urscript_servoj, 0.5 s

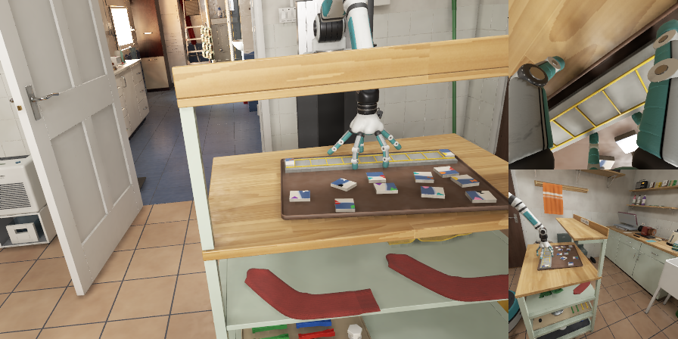R joints -4 54 91 0 36 4, 638 45 21, 0 0 -100, 100 0 0, 142, tips 0 -78 147, 113 -37 129, 46 66 146, -46 65 146, -111 -36 131. Torso joints 733. Base. Camera 1837 -216 496, -92 -8 -38, -5 99 -9
servoj([-0.0751, 0.9346, 1.5801, 0.0025, 0.6200, 0.0745])
rq_move(26)
set_thumb([0.000, -0.078, 0.147])
set_index([0.113, -0.037, 0.129])
set_middle([0.046, 0.066, 0.146])
set_ring([-0.046, 0.065, 0.146])
set_little([-0.111, -0.036, 0.131])
set_torso([0.733])
set_base([0.000, 0.000, 0.0000])

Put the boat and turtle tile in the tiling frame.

servoj([-0.0850, 0.8204, 1.8266, 0.0030, 0.4904, 0.0836])
rq_move(39)
set_middle([0.045, 0.060, 0.147])
set_ring([-0.045, 0.060, 0.147])
set_little([-0.114, -0.037, 0.128])
set_base([0.000, 0.000, -0.0001])
